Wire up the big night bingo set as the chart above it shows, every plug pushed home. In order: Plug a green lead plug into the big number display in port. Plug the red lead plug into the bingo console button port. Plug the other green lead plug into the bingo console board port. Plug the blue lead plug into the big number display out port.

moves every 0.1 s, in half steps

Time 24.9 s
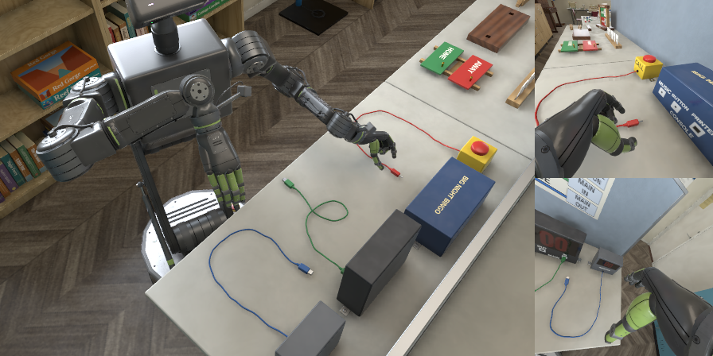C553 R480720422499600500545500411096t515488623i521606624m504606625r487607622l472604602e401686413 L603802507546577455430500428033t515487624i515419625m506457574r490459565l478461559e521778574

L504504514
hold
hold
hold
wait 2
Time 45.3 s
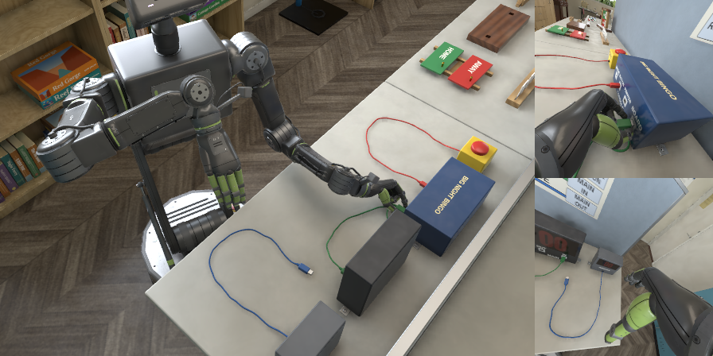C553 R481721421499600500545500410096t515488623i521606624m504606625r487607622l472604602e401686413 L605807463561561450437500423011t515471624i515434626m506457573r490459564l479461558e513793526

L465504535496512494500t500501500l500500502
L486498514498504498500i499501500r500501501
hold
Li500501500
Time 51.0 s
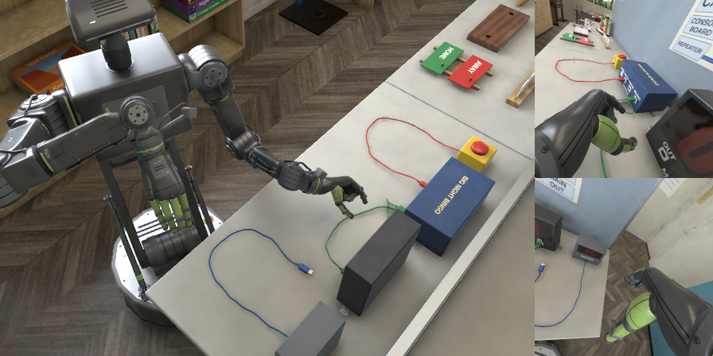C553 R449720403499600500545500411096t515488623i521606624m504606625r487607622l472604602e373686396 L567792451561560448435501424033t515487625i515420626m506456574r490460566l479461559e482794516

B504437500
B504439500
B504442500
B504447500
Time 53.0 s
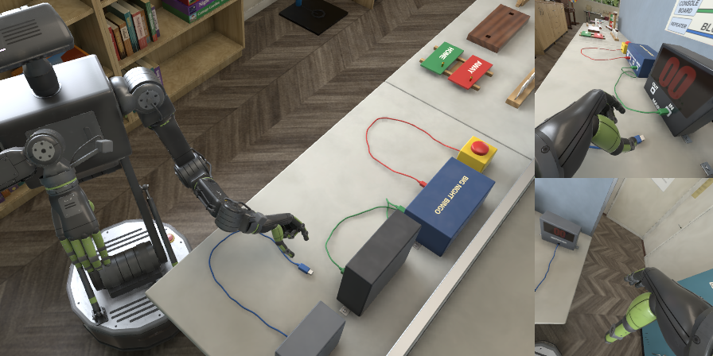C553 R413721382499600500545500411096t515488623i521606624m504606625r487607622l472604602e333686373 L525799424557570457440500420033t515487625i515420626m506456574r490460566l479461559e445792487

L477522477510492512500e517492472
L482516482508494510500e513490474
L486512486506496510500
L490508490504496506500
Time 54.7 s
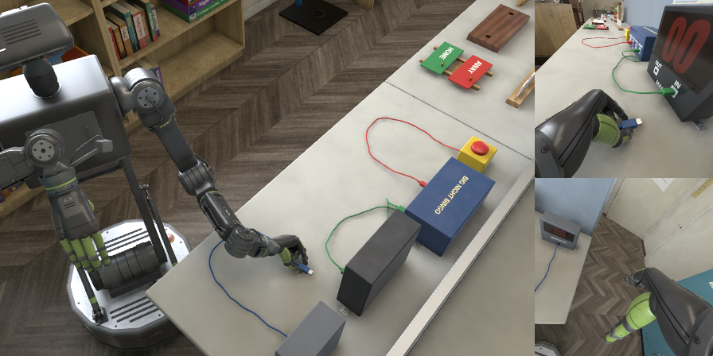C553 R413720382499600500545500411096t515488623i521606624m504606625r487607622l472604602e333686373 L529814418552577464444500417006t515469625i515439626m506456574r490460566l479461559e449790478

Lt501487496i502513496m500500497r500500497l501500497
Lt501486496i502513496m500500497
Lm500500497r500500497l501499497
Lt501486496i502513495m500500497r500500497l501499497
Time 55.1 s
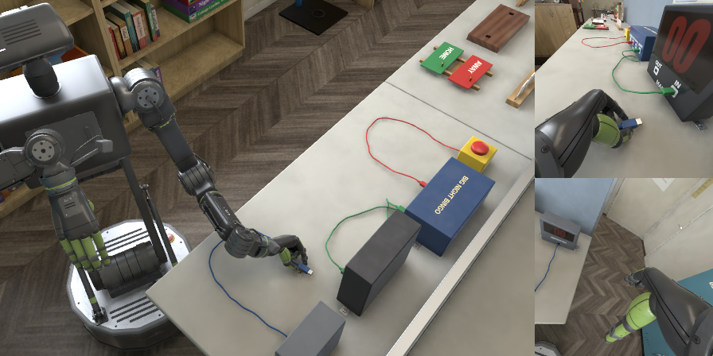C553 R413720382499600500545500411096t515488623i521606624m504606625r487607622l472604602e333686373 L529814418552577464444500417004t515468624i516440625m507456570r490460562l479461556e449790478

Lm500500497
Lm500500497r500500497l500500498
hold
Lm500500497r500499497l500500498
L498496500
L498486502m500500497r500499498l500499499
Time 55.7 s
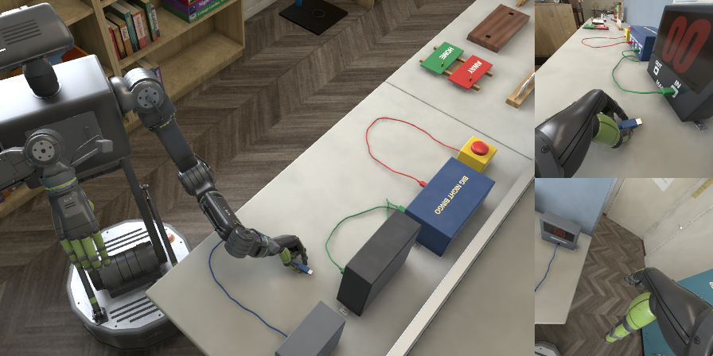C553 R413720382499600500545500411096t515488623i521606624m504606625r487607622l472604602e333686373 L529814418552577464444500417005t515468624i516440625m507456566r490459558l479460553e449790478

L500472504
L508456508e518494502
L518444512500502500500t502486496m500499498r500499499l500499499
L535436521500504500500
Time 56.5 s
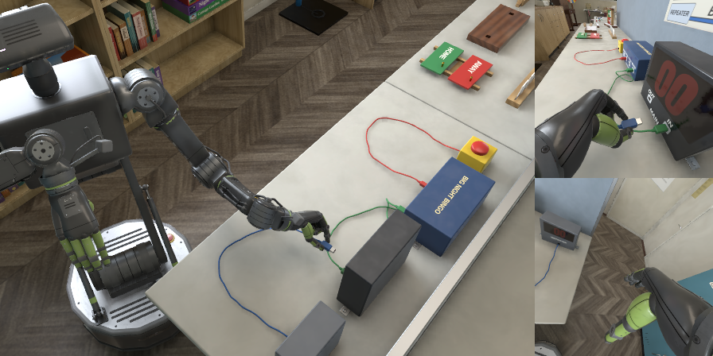C553 R413720382499600500545500411096t515488623i521606624m504606625r487607622l472604602e333686373 L546796427549578461439499421005t515468624i516440625m507455562r490457556l478458551e461785483

L583516548500510500500
L571532540
L557540529500504498500
L544534511500504498500
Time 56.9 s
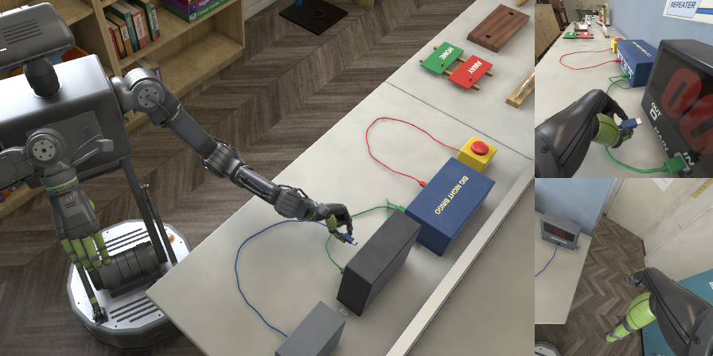C553 R413720382499600500545500411096t515488623i521606624m504606625r487607622l472604602e333686373 L562802436547577458434499425005t515468624i516440625m507455562r490457556l478458551e468781489

L538522497
L528510487
L518502486
L506498492
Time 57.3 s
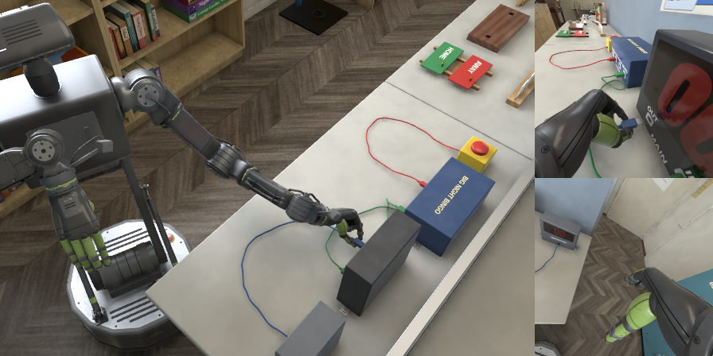C553 R413720382499600500545500411096t515488623i521606624m504606625r487607622l472604602e333686373 L569806434547577457434499425005t515468624i516440625m507455562r490457556l478458551e471778485

hold
hold
L502496494502500502500
L508496488506500504500
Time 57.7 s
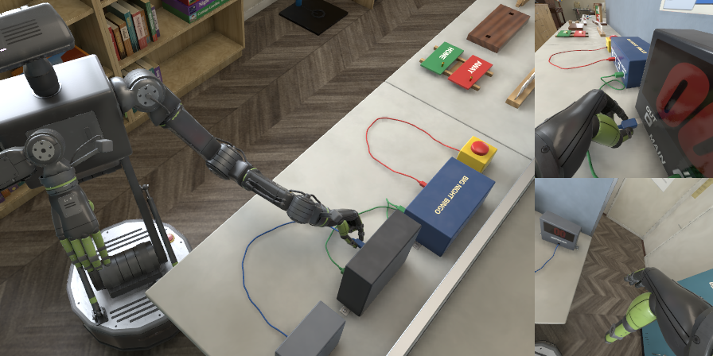C553 R413720382499600500545500411096t515488623i521606624m504606625r487607622l472604602e333686373 L569806433546578458434499425005t515468624i516440625m507455562r490457556l478458551e472778484

L512494488
L510494490
L510496490
L508496490
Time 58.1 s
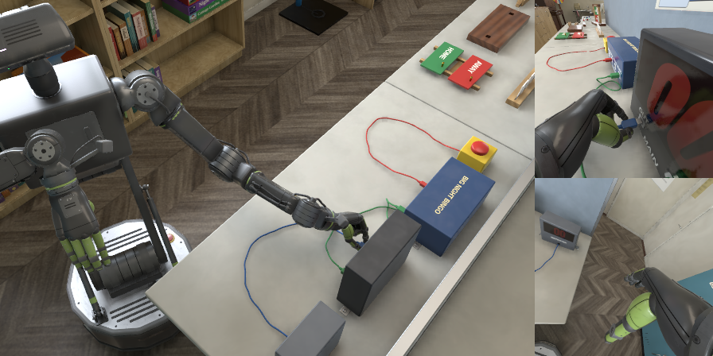C553 R413720382499600500545500411096t515488623i521606624m504606625r487607622l472604602e333686373 L572806430545579460434500425005t515468624i516440625m507455562r490457556l478458551e474775479

L504494494
hold
L500498498
hold
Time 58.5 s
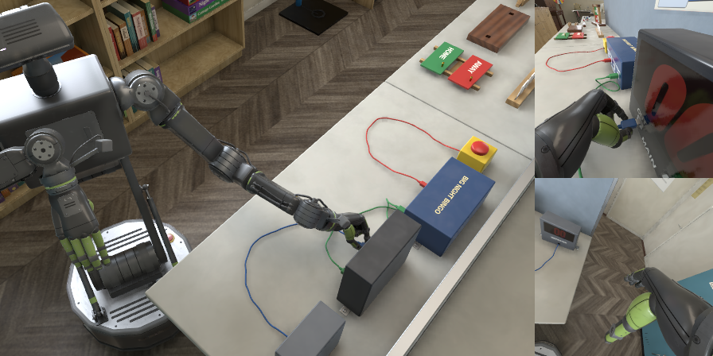C553 R413720382499600500545500411096t515488623i521606624m504606625r487607622l472604602e333686373 L573806430545579460434500425005t514467624i516440625m507455562r490457556l478458551e474774478

hold
L498496498498500498500
L498498496490502490500t504477491i504522491m500500501r500500501l500500501
L496500494484502484500t506465483i507533483
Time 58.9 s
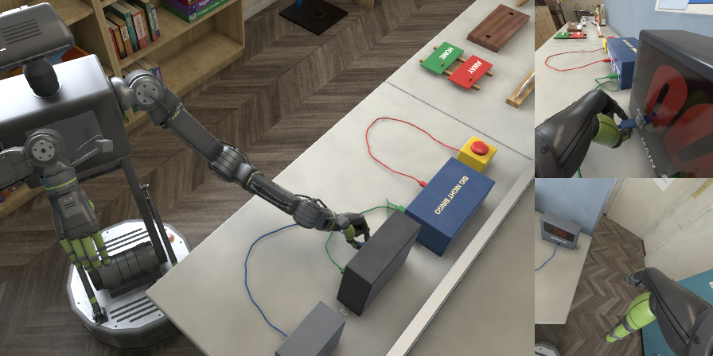C553 R413720382499600500545500411096t515488623i521606624m504606625r487607622l472604602e333686373 L573806430548577458434500425004t514467624i516440625m507455562r490457556l478458551e473775480

L498500490480500480500t507464482i508535481
L500498484480500480500r500499499l501500500
L501498478486502484500
L505494474490502490500t506466483e504496492
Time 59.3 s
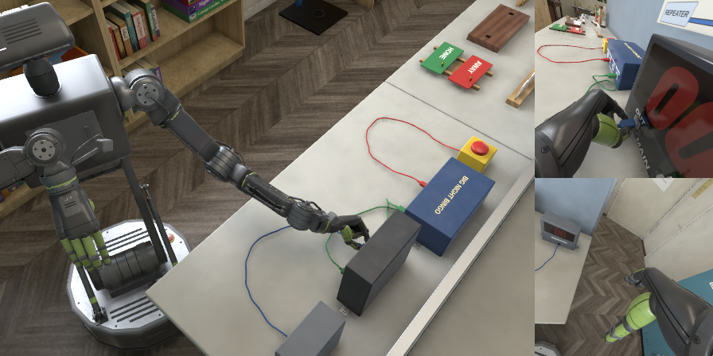C553 R413720383499600499545500411096t515488623i521606624m504606625r487607622l472604602e333686373 L573806429557565450434500425003t514465623i515439625m507455563r490457556l478458551e470779482

L507492472494502494500t506468484i507534482l500500499
L511490470
Lt506469485
L503492478
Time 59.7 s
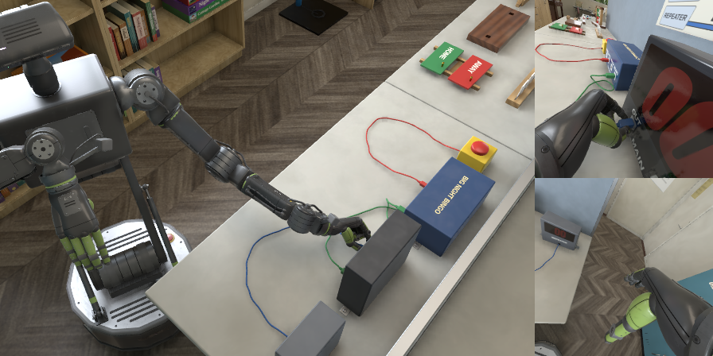C553 R412720383499600499545500411096t515488623i521606624m504606625r487607622l472604602e333686373 L575806427558564450435500424002t512463622i515437625m507455563r490457556l478458551e471777480

hold
hold
L500494490498502498500t504484494i504520493
L498494500500500500500t501500500i500501500
L498494500t500502500i500498500
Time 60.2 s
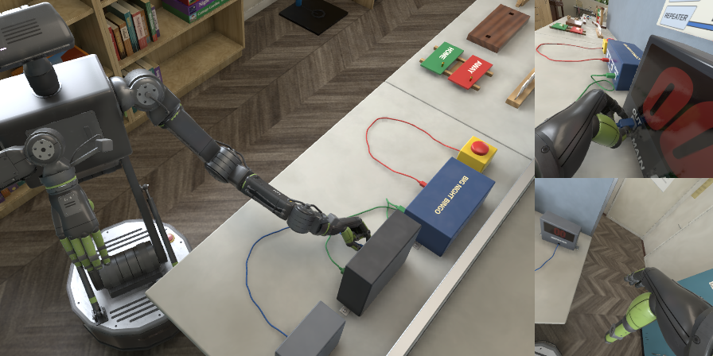C553 R413720382499600500545500410096t515488623i521606624m504606625r487607622l472604602e333686373 L574806427558564450435499424003t512464623i516436626m507455563r490457556l478458551e471778481

L498492498t499504500i499496500
L494486502t501512500i500492499m500500502r500501502l500501501
L490476508t502521502i500482499m500501506r500500504l501502505
L484460514i500485499m500502508r500501504l501501504
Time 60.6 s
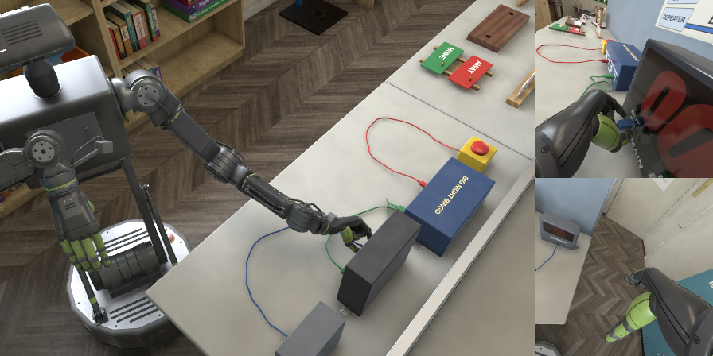C553 R413721382499600500545500410096t515488623i521606624m504606625r487607622l472604602e333686373 L574804427558564449435499424020t513476623i515426625m507455566r490457558l478460552e471778482

L480446518t502511501i500493500m499501507r500503504l501502504
L471434527i500501500m499500505r500503504l500501504
L463428535r500501504
L461430537r500499503l500499503e497506540
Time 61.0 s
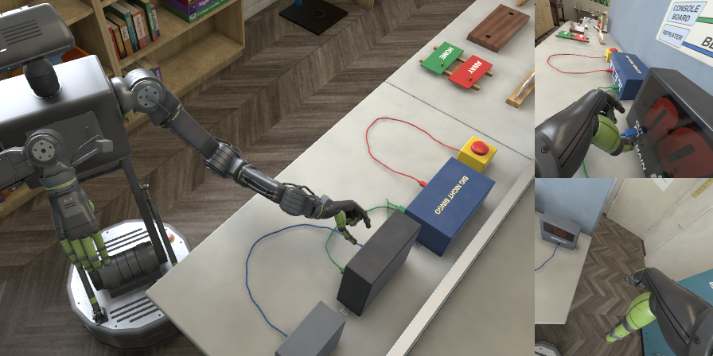C553 R413720382499600500545500411096t515488623i521606624m504606625r487607622l472604602e333686373 L569792432558564450435499424033t514486624i515419625m506456573r490460563l478461557e469781488

L463438535m500500501r500500502l501500502
L467450529r500500502
L475460523
L486476512
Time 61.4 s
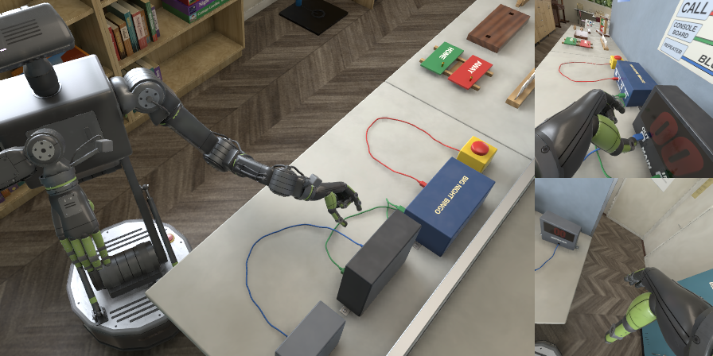C553 R413720382499600500545500411096t515488623i521606624m504606625r487607622l472604602e333686373 L561779440558564449435499424034t514487624i515419625m506456574r490460566l479461560e468782495

hold
hold
hold
hold
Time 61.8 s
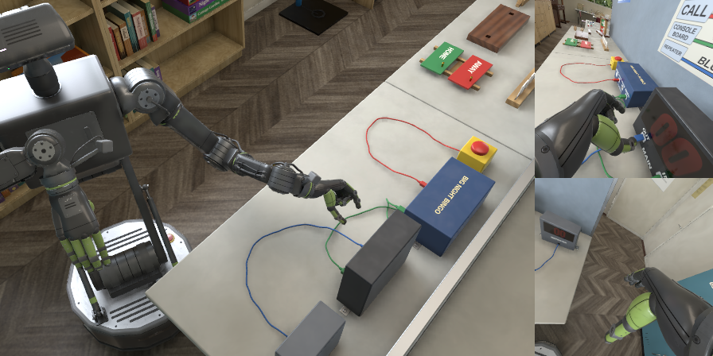C553 R413720382499600500545500411096t515488623i521606624m504606625r487607622l472604602e333686373 L561779440558564450435499424034t514487624i515419625m506456574r490460566l479461560e468782495

hold
hold
hold
hold
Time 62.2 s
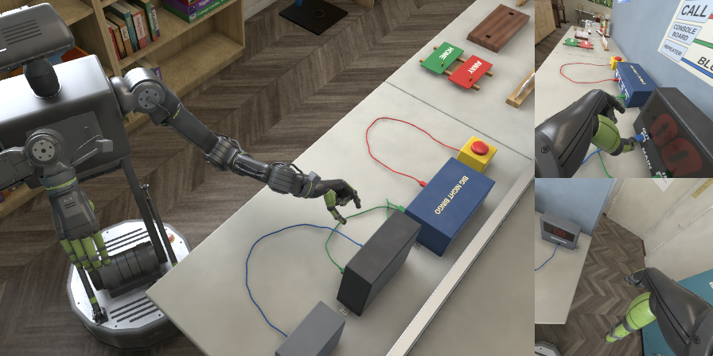C553 R413720382499600500545500411096t515488623i521606624m504606625r487607622l472604602e333686373 L561779440558564450435499424034t514487624i515419625m506456574r490460566l479461560e468782495

done
